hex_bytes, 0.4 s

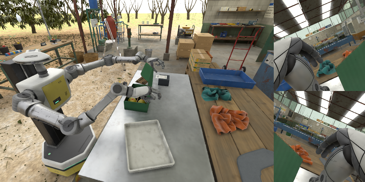R 100 466 625, 63 76 14, 77 -61 -17, 56, tips 13 15 134, 25 87 135, 7 87 135, -11 44 71. L 205 467 1082, 51 76 -40, -77 61 18, 56, tips 13 -15 134, 26 -87 135, 7 -87 135, -11 -43 71. Base. Camera 679, 0 55 84, 100 1 0

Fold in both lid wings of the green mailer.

9497FA8267D67E180076780080080080080080080080080080080080094F8128218177E280B764800800800800800800800800800800800800800800800
